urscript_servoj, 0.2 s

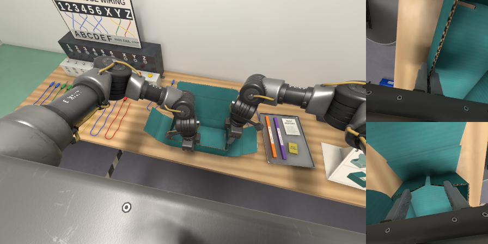R joints 75 17 -102 88 -72 -15 69, 495 -132 85, 1 0 -100, -100 -1 -1, 66. L joints 71 9 -111 93 -59 -19 81, 419 32 42, 1 -14 -99, 100 0 1, 3. Torso joints 862. Base. Camera 114 14 743, 52 10 -85, 20 -98 0
servoj([1.3011, 0.3015, -1.7850, 1.5349, -1.2589, -0.2536, 1.2073]) # right
rq_move(103) # right
servoj([1.2425, 0.1509, -1.9371, 1.6288, -1.0225, -0.3322, 1.4171]) # left
rq_move(249) # left
set_torso([0.862])
set_base([0.000, 0.000, 0.0000])

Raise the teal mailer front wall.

servoj([1.2939, 0.2960, -1.7891, 1.5058, -1.2533, -0.2392, 1.1862]) # right
rq_move(102) # right
servoj([1.2370, 0.1492, -1.9378, 1.6122, -1.0188, -0.3249, 1.4139]) # left
rq_move(253) # left
set_base([0.000, 0.000, -0.0001])
